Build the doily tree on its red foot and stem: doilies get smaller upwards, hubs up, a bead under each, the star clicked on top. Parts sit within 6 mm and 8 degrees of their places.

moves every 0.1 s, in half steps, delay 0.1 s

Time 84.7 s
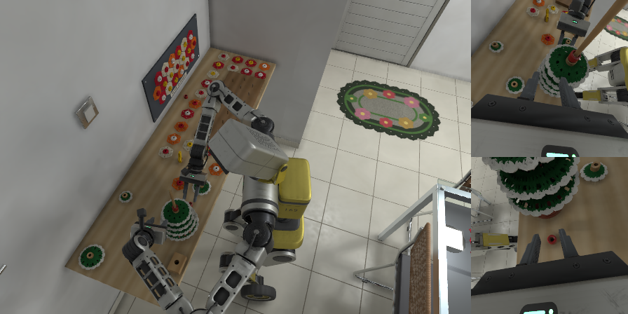C555 R459809405483570431403500525037e489744506 L435773364509571570599500487040e482746276

L393548473500460500500e485510513
L393550473500458500500e481508515
L392546475499458502500e477508520
L392546475499458502500
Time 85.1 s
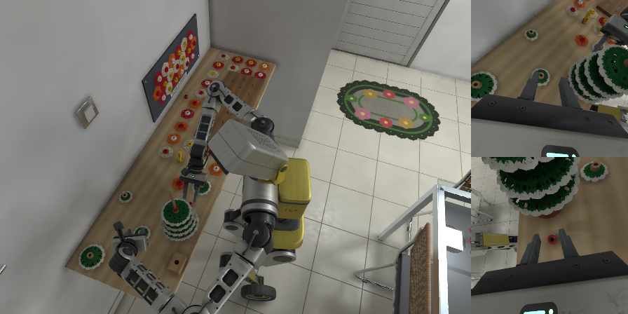C555 R459810405483570431403500525037e489744506 L412783358489571570599500516040e479749279

L391548472500460500500
L391550472500460500500
L391548472499458502500
L393546473499458502500
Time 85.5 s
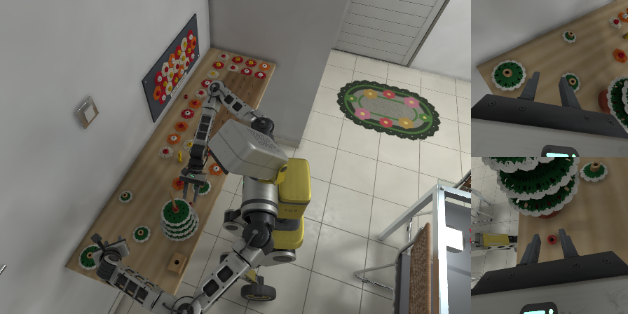C555 R459809405482570431403500525037e489744507 L389794352469571564590500544040e473752285

L396546475500460500500
L402542478500464500500
L424532482499472502500
L450520488499480502500
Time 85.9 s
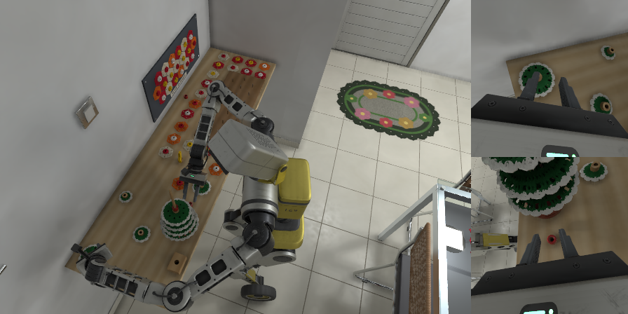C555 R459809405483570431403500525037e489744506 L368803346454571553575499566040e464756297

L473510496499488502500
L487502498
L496500500
hold
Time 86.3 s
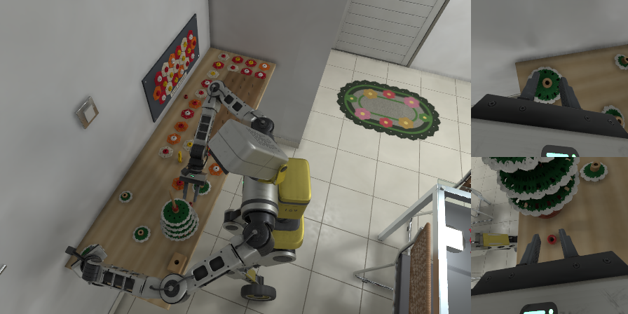C555 R459809405483570431403500525037e489744506 L363805345450571549570500571040e461757303

hold
hold
hold
L498516504500500500497
L494532508500500500496
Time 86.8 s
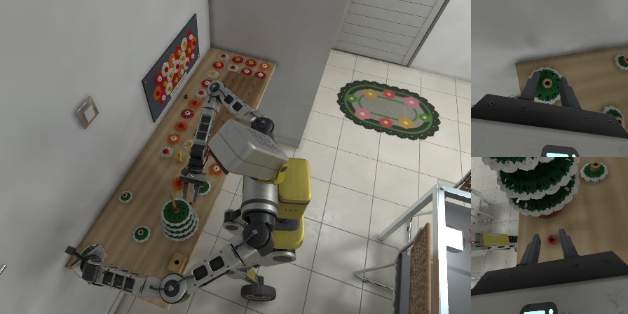C555 R459809405483570431403500525037e489744506 L363805345449571549570500571038e461757303

L493540510
L495536506502500501497
L497528505
L499522502500498500497
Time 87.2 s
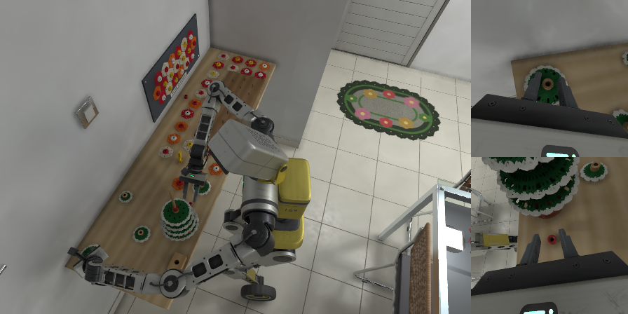C555 R459809405483570431403500525037e489744506 L362813347449570550570500571033e460761307

L499512502
L500506500500500500497
hold
L500502500500500500497
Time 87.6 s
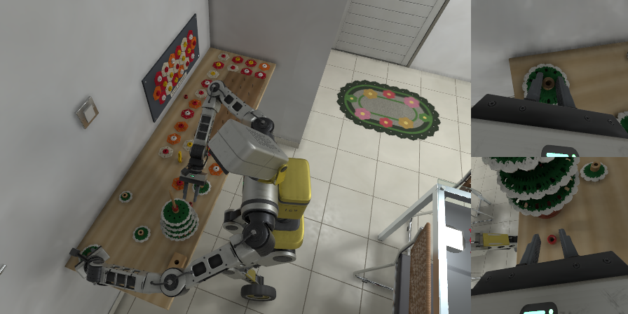C555 R459809405483570431403500525037e489744506 L362816347449570550570500572027e460763309

Le496494500
L500500500500500500497
L499498497
hold
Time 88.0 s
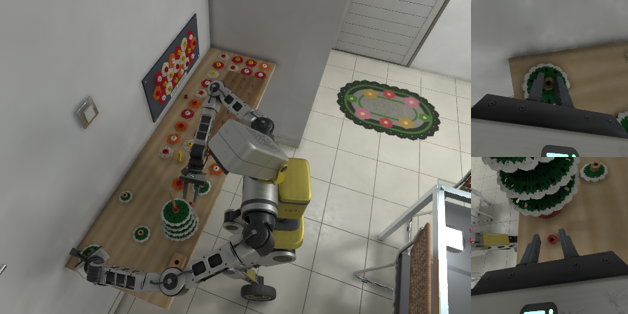C555 R459809405483570431403500525037e489744506 L362816347449570550570500572023e460762309

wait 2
L500500500500500500496
L500492500500500500509
L502466501
L508438502500504500500
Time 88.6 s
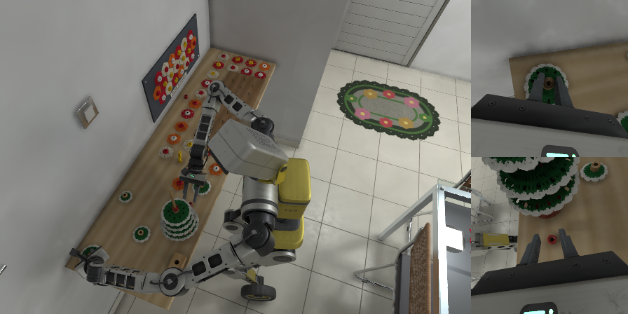C555 R459809405483570431403500525037e489744506 L362815347449570550570500572021e460762308

L530420511500512500500
L553412520498520499500
L568410525500526500500
L573412528500530500500e521460453
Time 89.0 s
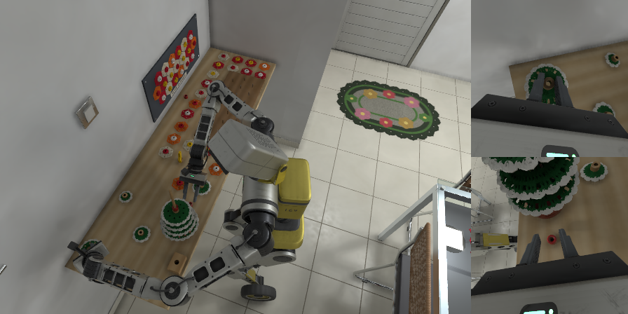C555 R459809405483570431403500525037e489744506 L368800349453571553575500566021e463755299

L575414529501532498500
L577412530501532498500
L578412528500530500500
L578410528500530500500
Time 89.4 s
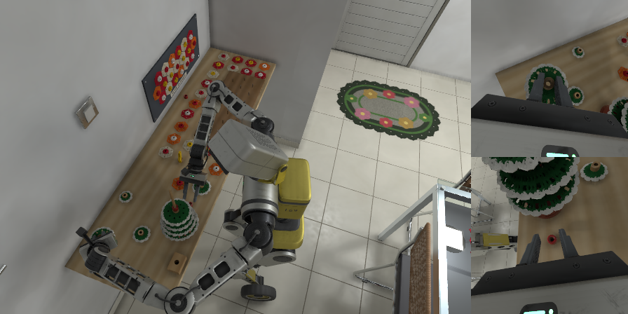C555 R459809405483570431403500525037e489744506 L384781355466571562588500548021e468747290

L575412529501530498500
L575412529501532498500
L576412527500532500500e504466496
L576410527500530500500e504464497
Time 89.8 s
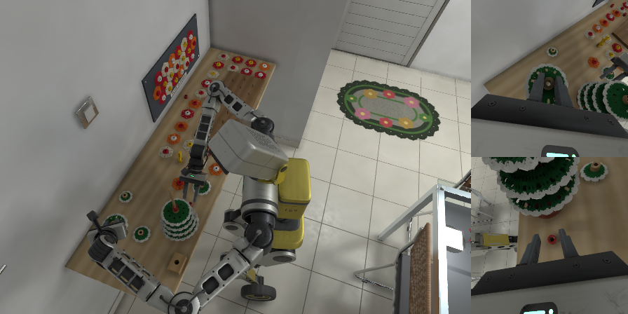C555 R459809405483570431403500525037e489744506 L400762361480571568596500528021e470741286

L575412529501530498500e498466504
L575414529501530498500e496470507
L575412529500532500500e494466513
L578414528500530500500
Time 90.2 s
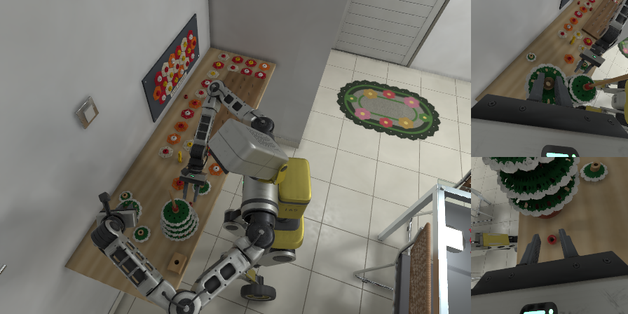C555 R459810405483570431403500525037e489744506 L418741367497571571600500504021e470732287

L582422528501530498500
L589438531501530498500
L595474534500528500500
L597506535500522500500
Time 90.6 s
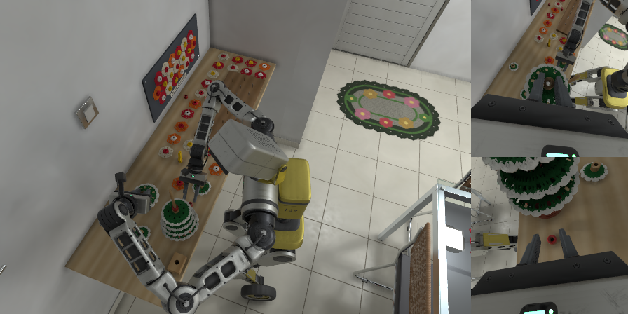C555 R459809405483570431403500525037e489744507 L436726374512571570598500482021e469727290

L577520525501516498500
L550518516501510498500
L524512510
L511506505500502500500
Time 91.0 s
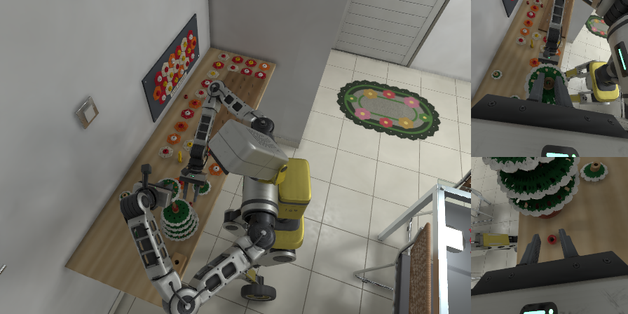C555 R459809405483570431403500525037e489744507 L450729378519571568596500472021e470729288

hold
L500502500
hold
hold
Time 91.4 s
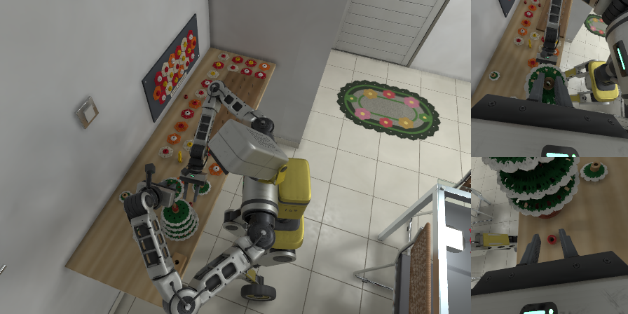C555 R459809405483570431403500525037e489744507 L451730379520571568596500471021e470729288

R499516493500500500497 L500504500
R499530488500500500496e484518483 L500510500
R499538488 L500516500
R498536490500500500497 L500518500
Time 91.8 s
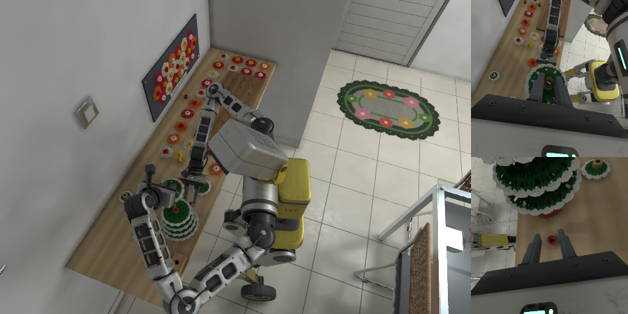C555 R459813403483570431403500524033e487746505 L451731379520571568596500471021e470730288

R498530495 L500520500
R499520497502500501497 L500528500
R500512500 L500558500e513522482
R500506500500500500497 L500592500e519536476
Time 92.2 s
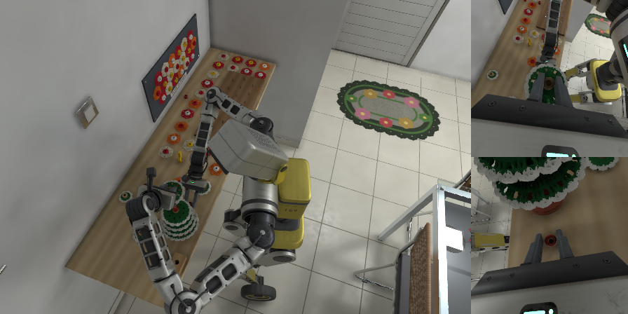C555 R458819402483571431403500524027e486751503 L451736379520571568596500471021e471732287

L498608499e517544479
R498502499500500500497 L498604499e515542483
R500502500 L500580500
R500500500500500500497 L500552500
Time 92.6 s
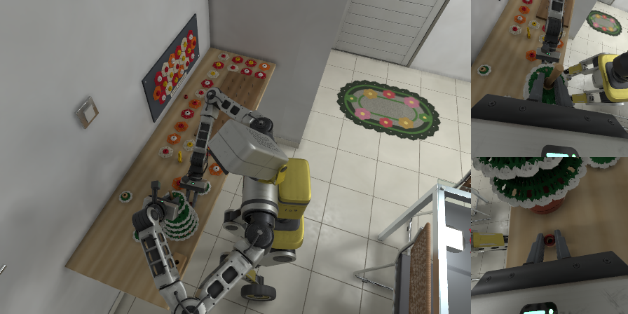C555 R458820402483571431403500524021e486752503 L451757379520571568596500471021e474740282

L500526500
R500498500 L500512500500500500516
R500484500500500500496
R500464500500500500509e502474505
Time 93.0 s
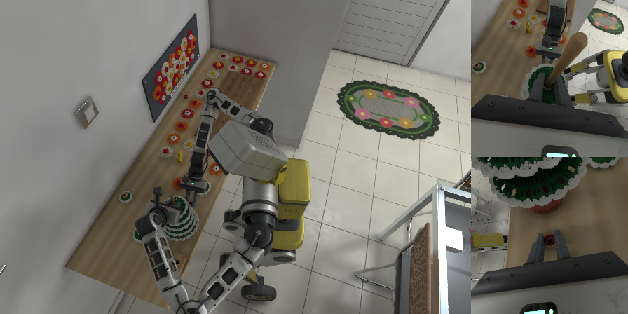C555 R458820402483571431403500524020e486752503 L451764379520571568596500471033e475744281

R499436497e500456504 L500498496
R497410492e499440506 L496498487
R497394487 L487494455
R496388485500498500509 L477488421
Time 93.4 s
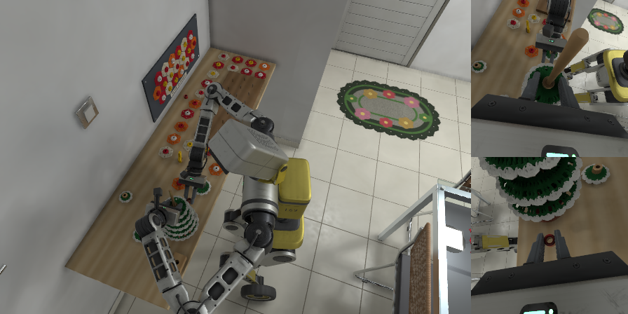C555 R458807401482571431403500525020e486743504 L451764378520571568596500471037e476743281

R496388482e500436496 L470486400
R494388481500498500500e500436491 L468490394
R494386481 L468492394
R496386482498498499500 L470494400
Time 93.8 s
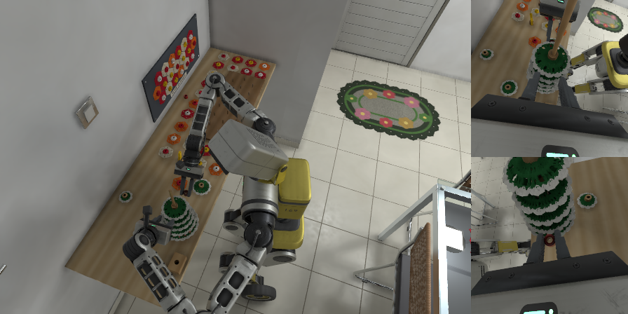C555 R457783398483571431403499524020e486730504 L445762359520571568596500471037e485743274

R496386482498496499500 L476494423
R494388481 L485498450
R494388481500498500500e497450479 L492500476
R494388481e496450476 L497500492
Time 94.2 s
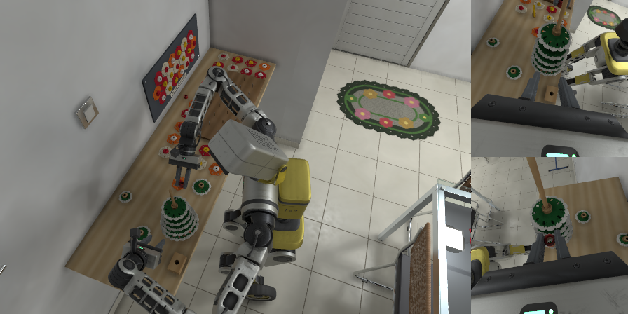C555 R456759394485571431402500522020e486720501 L440760342520570568596500471037e490743271

R492394471500498500500e488452465
R489408459e480456454
R489434454e479464453
R491464460e482474460
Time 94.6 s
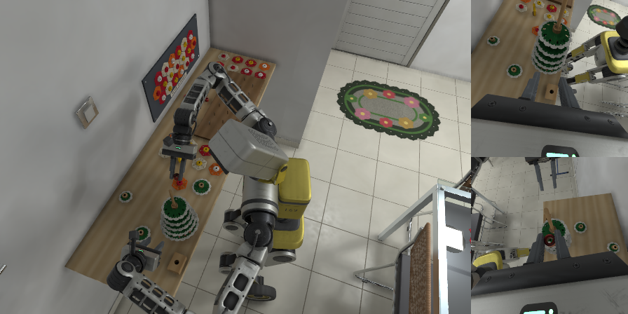C555 R454736388486571431402500520020e484710494 L440761341520571568596500471037e490742271

R493484474
hold
R497500496
hold
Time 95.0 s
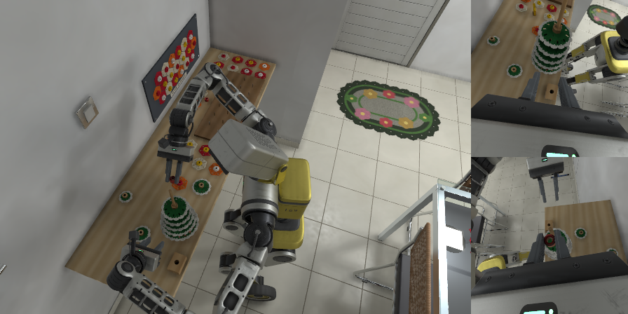C555 R453731382485571431402500520020e481706488 L440761341520571568596500471037e490742271

hold
R500500500
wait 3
R498500490500500500507
R496502478
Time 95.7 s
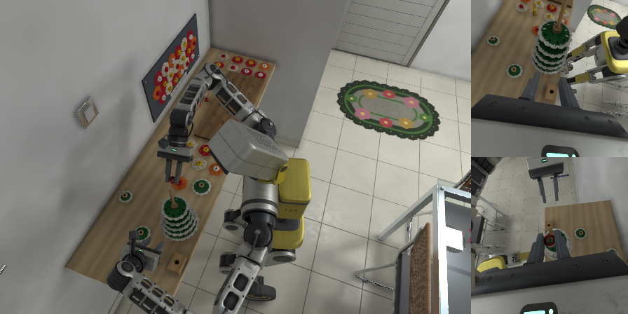C555 R453731382485571431402500521020e481706488 L440760341520571568596500471037e490742271

R492504467
R491504464
R492506476
R496508489
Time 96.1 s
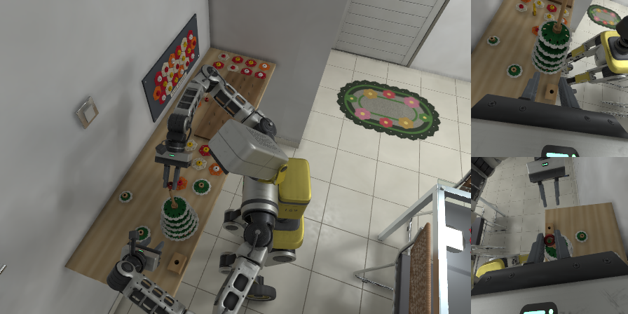C555 R451732376485571431402500520020e478705482 L440761341520571568596500471037e490742271

R499510497
R500514500
R500512500
R500514500
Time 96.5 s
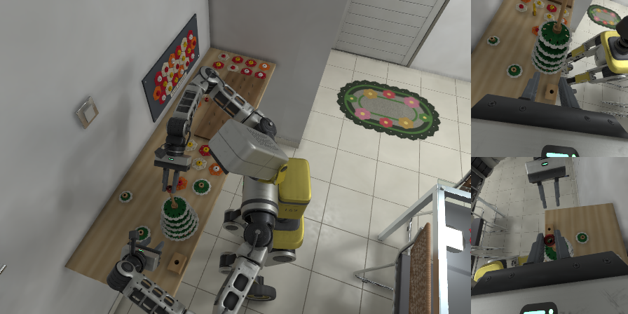C555 R451734374485571431402500521020e477705481 L440760341520571568596500471037e490742271

R500542500
R500576500
R500598500e490526506
R499600502
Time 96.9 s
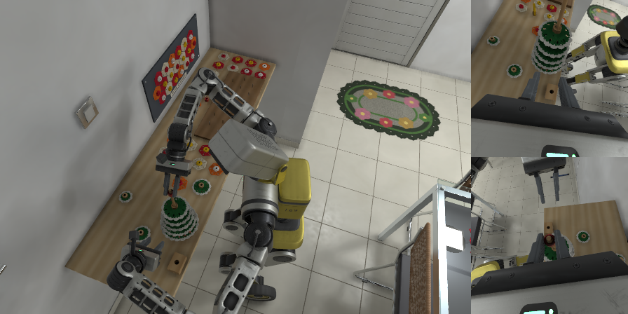C555 R451743374485571431402500521020e476709482 L440760341520571568596500471037e490742271

R502580501
R500554500
R500528500
R500512500500500500520
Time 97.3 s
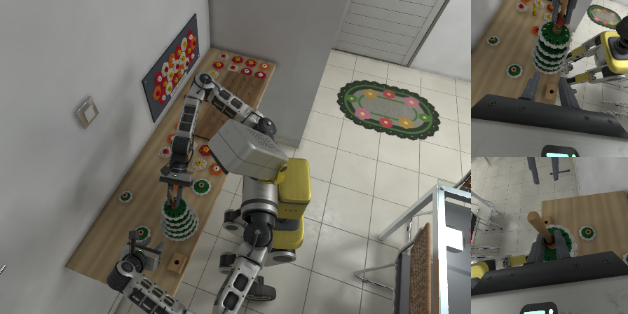C555 R451760374485570431402500521020e474713483 L440760341520571568596500471037e490742271

hold
hold
hold
R499498502
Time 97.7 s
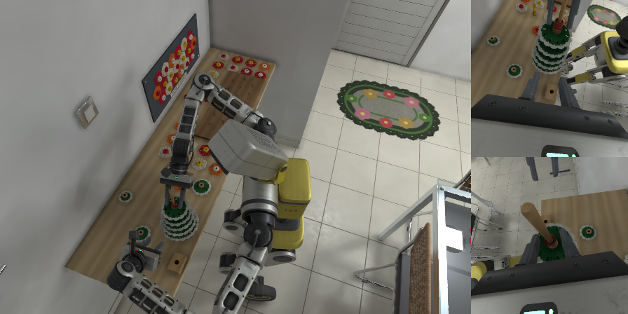C555 R451762374485570431402500521040e474714483 L440760341520571568596500471037e490742271

R500498504
R503498513
R511496541
R516496571
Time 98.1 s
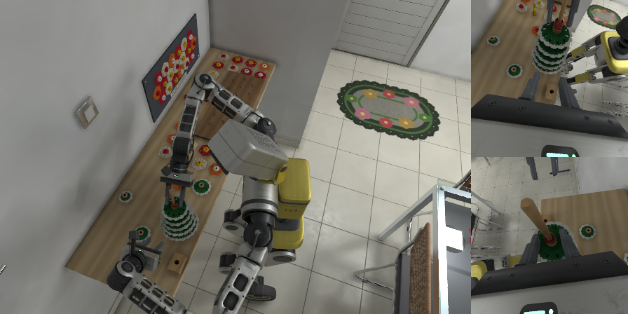C555 R451761376485570431402500521040e474714484 L440761341520571568596500471037e490742271

R521520582500496500500
R525550580
R529572577501494498500e550546565
R530580573500492500500
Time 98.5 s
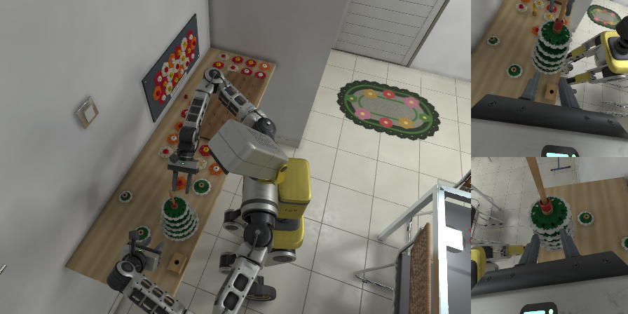C555 R456768393487570430402500519040e483721499 L440761341520571568596500471037e490742271

R530582573500492500500
R529584575503494499500
R529582575503494499500
R530582573500494500500
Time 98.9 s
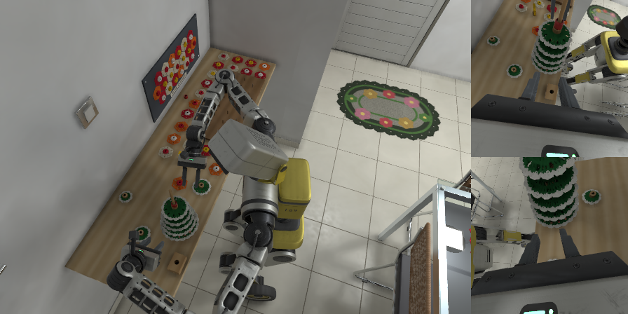C555 R462785409490571430401500514040e496733511 L440760341520571568596500471037e490742271

R530582573500494500500
R528578570500494500500
R521560555502494501500
R514540538
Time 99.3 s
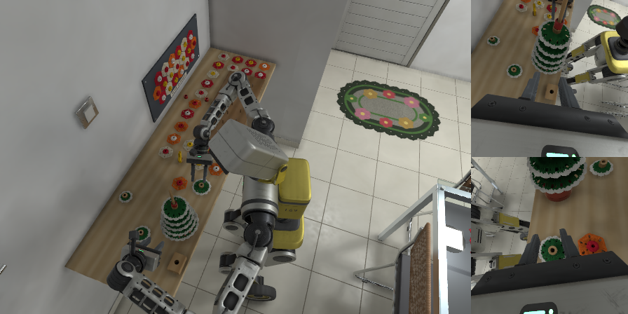C555 R469802424493570429400500509040e512742519 L440760341520571568596500471037e490742271

R506522519
R503510508501498498500
hold
hold
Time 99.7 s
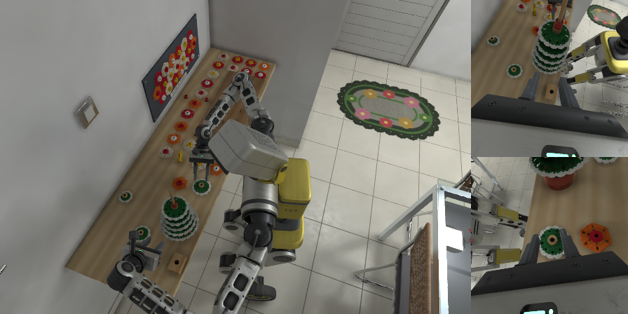C555 R470806428495571429400500508040e516743520 L440761341520571568596500471037e490742271

R500500500
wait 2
R500516496500500500497
R498532490
R499538488499500502497e473506491
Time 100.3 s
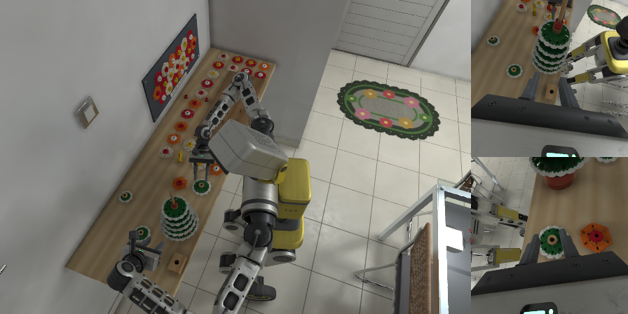C555 R470807428495571430400500507037e515744519 L440760341520571568596500471037e490742271

R500536491
R500528496500500500497
R499520497
R501512498500500500497
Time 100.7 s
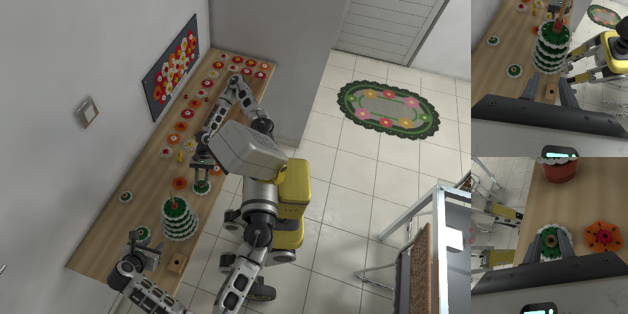C555 R470815426495570429400500507031e511745518 L440761341520571568596500471037e490742271

R500508500
R500502500500500500497
R500502500
R500502500500500500497 L500500500
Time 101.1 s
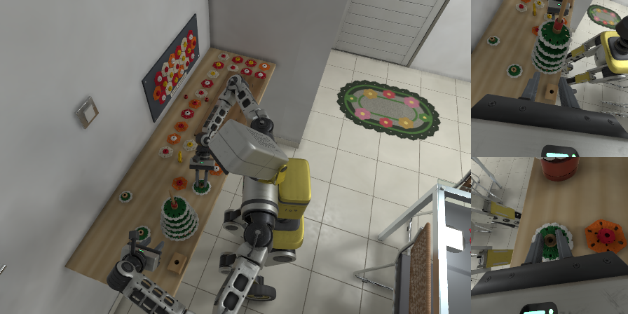C555 R470816426495570429400500507025e510746518 L440760341520571568596500471037e490742271

hold
hold
hold
hold
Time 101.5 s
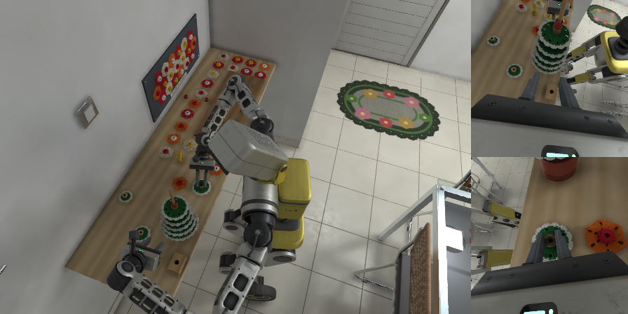C555 R470816426495570429400500507023e510746518 L440760341520571568596500471037e490742271

hold
R502494501
R501480498
R498448495500502500497
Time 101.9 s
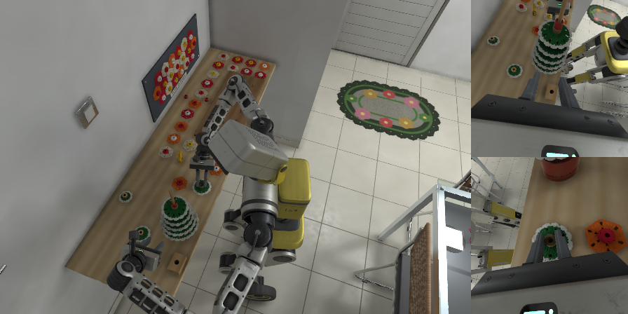C555 R470816426495570429400500507022e510746518 L440760341520571568596500471037e490742271

R495420488
R490402475500502500497
R488396462500502500500
R485394454500504500497e468462488
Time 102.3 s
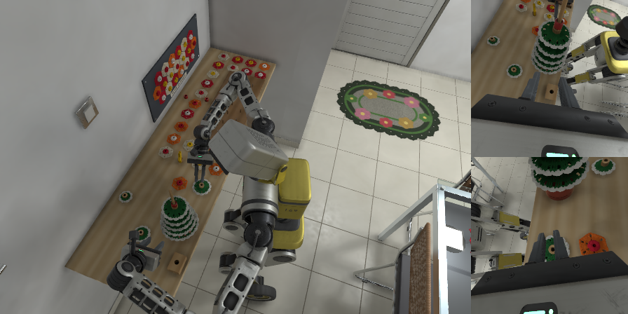C555 R468798422493570429400500509016e512742519 L440760341520571568596500471037e490742271

R483396453500504500500e458454481
R485396454500504500497e459452479
R484396456e461450476
R482396455498504499497
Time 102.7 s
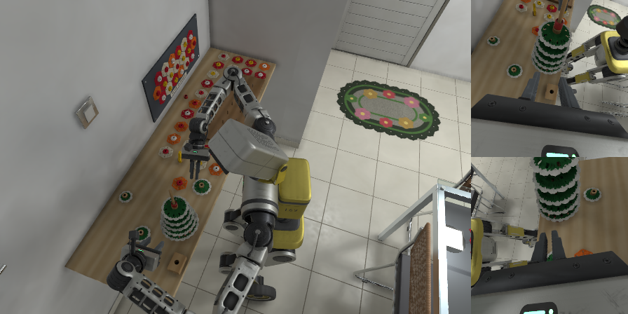C555 R465776413491571430401499512010e504732515 L440760341520571568596500471037e490742271

R483394453498504499500
R485396454500504500497
R484396456500504500500
R482396455e473440460
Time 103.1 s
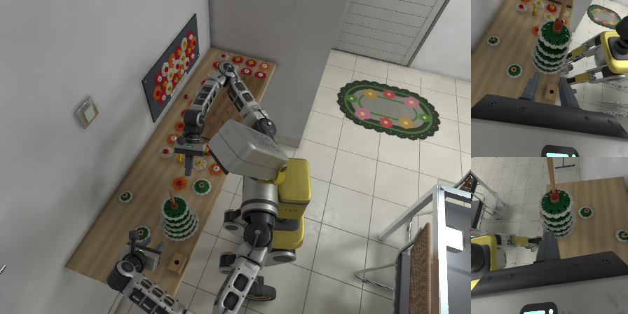C555 R462753403490571430401500515000e496721509 L440760341520571568596500471037e490742271

R482396455497504501500
R481402448499504502500
R479416440500504500500
R472450426500504500500
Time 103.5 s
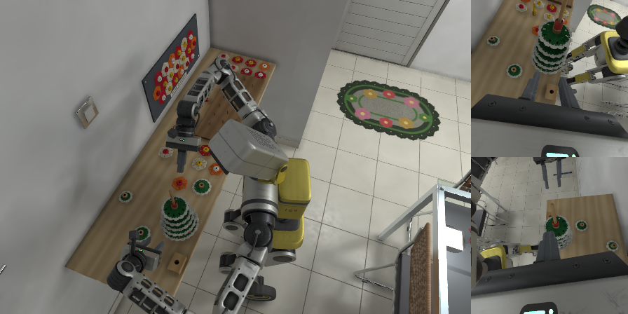C555 R458732393488571431401500517000e490709499 L440760341520571568596500471037e490742271

R470486418498504499500
R472510430500504500500
R479518452499504502500
R490512475e492492480
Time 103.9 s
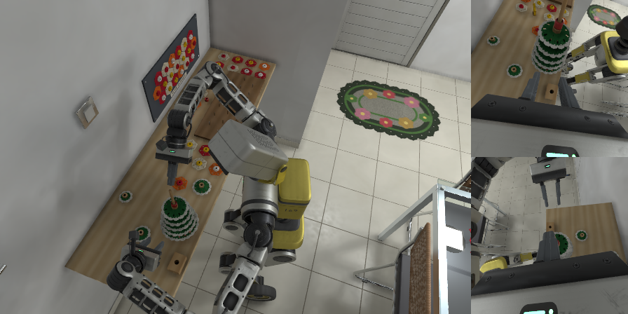C555 R452729377486571431402500520000e482701484 L440761341520571568596500471037e490742271

R496506491e499494493
R499502497
hold
hold
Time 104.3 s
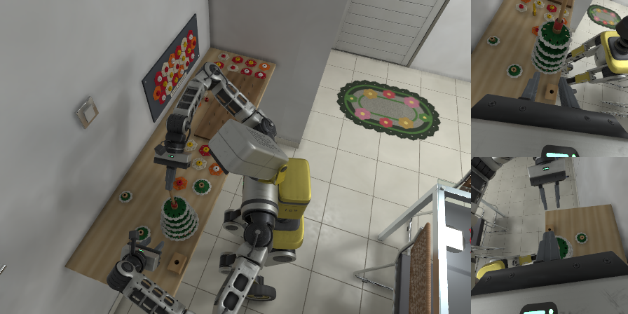C555 R451730375485571431402500521000e481700481 L440760341520571568596500471037e490742271

hold
R502498505500500500540
R504498515
R509496545
R514500570
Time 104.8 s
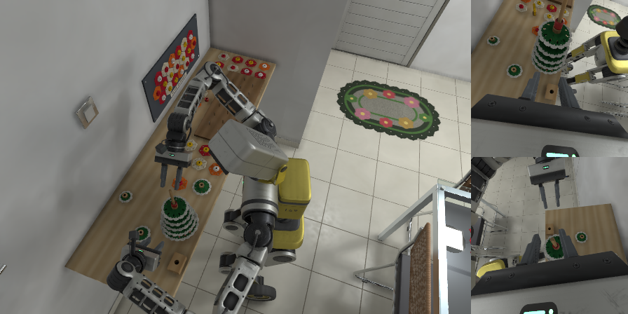C555 R452730377485571431402499520040e481701482 L440760341520571568596500471037e490742271

R519526574500498500500
R520560564500496500500
R520586555501496498500
R521596553501494498500e528550552
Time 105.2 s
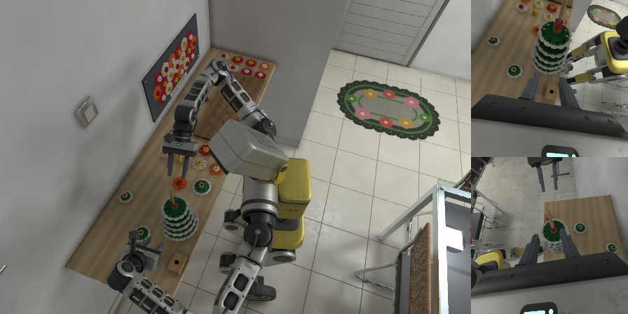C555 R456738392486570430402499519040e487708496 L440760341520571568596500471037e490742271

R521600553
R521600553500496500500
R521600553500494500500
R521600553500494500500
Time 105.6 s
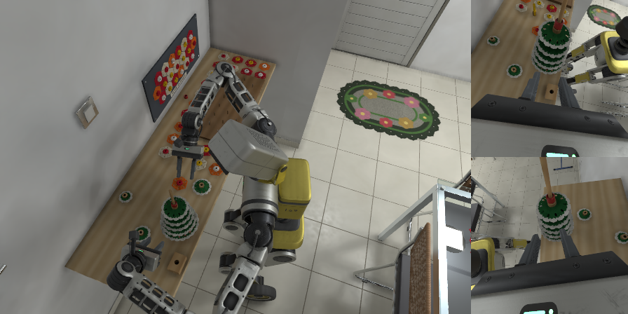C555 R460759403489570430401500516040e494720507 L440760341520571568596500471037e490742271

R522600554
R522598554502496501500e547548530
R521598553503494499500e546542528
R521600553501494498500e546542521
